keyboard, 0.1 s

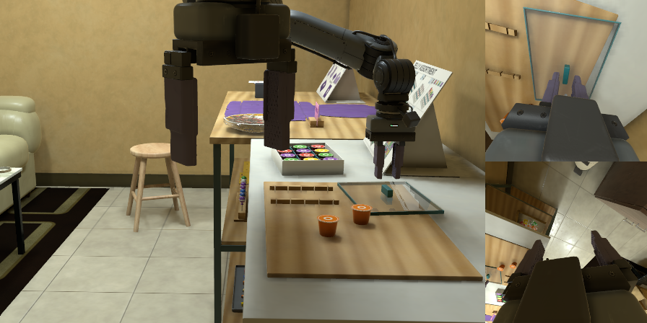R -8 111 520, 0 100 0, -80 0 -60, 94. L 316 323 1217, 0 100 0, 100 0 3, 28. Base. Camera 389, 0 24 97, 100 -1 0

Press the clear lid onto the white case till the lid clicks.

L> f7 s1 q1
